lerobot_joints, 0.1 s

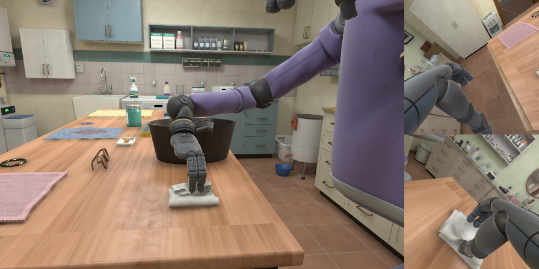R joints 28 51 -30 84 101 -70 -75, 450 -315 35, 4 18 -98, 19 96 19, 40, tips 17 13 106, 26 68 107, 7 68 107. L joints 114 6 -85 104 75 -97 97, 411 -50 355, 0 0 -100, -100 0 0, 83, tips 17 11 104, 26 -92 107, 7 -92 107. Torso joints 427. Camera 647 181 274, -39 -89 -23, -92 40 2
{"right_j1.pos": 28.3, "right_j2.pos": 50.7, "right_j3.pos": -30.3, "right_j4.pos": 83.9, "right_j5.pos": 100.5, "right_j6.pos": -69.7, "right_j7.pos": -74.8, "right_grip.pos": 49, "right_thumb_x.pos": 16.7, "right_thumb_y.pos": 12.5, "right_thumb_z.pos": 105.7, "right_index_x.pos": 26.3, "right_index_y.pos": 68.5, "right_index_z.pos": 106.9, "right_middle_x.pos": 7.2, "right_middle_y.pos": 68.5, "right_middle_z.pos": 106.9, "left_j1.pos": 113.8, "left_j2.pos": 5.6, "left_j3.pos": -84.8, "left_j4.pos": 104.3, "left_j5.pos": 75.2, "left_j6.pos": -97.3, "left_j7.pos": 97.0, "left_grip.pos": 100, "left_thumb_x.pos": 16.8, "left_thumb_y.pos": 10.8, "left_thumb_z.pos": 104.2, "left_index_x.pos": 26.3, "left_index_y.pos": -91.8, "left_index_z.pos": 106.5, "left_middle_x.pos": 7.2, "left_middle_y.pos": -91.8, "left_middle_z.pos": 106.5, "t1.pos": 427.0}

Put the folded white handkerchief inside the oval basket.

{"right_j1.pos": 31.0, "right_j2.pos": 51.5, "right_j3.pos": -33.5, "right_j4.pos": 86.8, "right_j5.pos": 94.5, "right_j6.pos": -70.2, "right_j7.pos": -68.6, "right_grip.pos": 49, "right_thumb_x.pos": 16.7, "right_thumb_y.pos": 12.6, "right_thumb_z.pos": 105.7, "right_index_x.pos": 26.3, "right_index_y.pos": 68.4, "right_index_z.pos": 106.9, "right_middle_x.pos": 7.2, "right_middle_y.pos": 68.4, "right_middle_z.pos": 106.9, "left_j1.pos": 113.8, "left_j2.pos": 5.7, "left_j3.pos": -84.8, "left_j4.pos": 104.3, "left_j5.pos": 75.2, "left_j6.pos": -97.3, "left_j7.pos": 97.0, "left_grip.pos": 100, "left_thumb_x.pos": 16.8, "left_thumb_y.pos": 10.8, "left_thumb_z.pos": 104.2, "left_index_x.pos": 26.3, "left_index_y.pos": -91.8, "left_index_z.pos": 106.5, "left_middle_x.pos": 7.2, "left_middle_y.pos": -91.8, "left_middle_z.pos": 106.5, "t1.pos": 427.0}
